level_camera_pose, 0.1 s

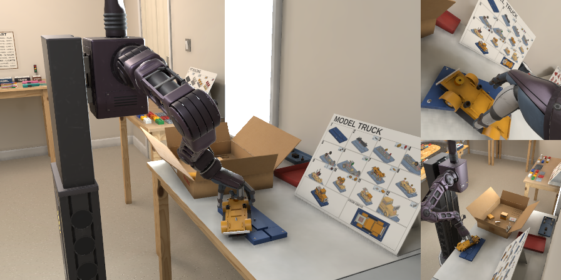R 64 504 1098, 12 99 6, 99 -12 -1, 75, tips 12 -5 105, 20 83 105, 5 83 105, -8 34 55, -18 33 50. Base. Camera 575, 0 28 96, 100 1 0
R516626524512599506599488499075t500500500i500500500m500500500r500500500l500500500 B500500500

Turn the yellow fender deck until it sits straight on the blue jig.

R516626523513599506599487493075i500500499
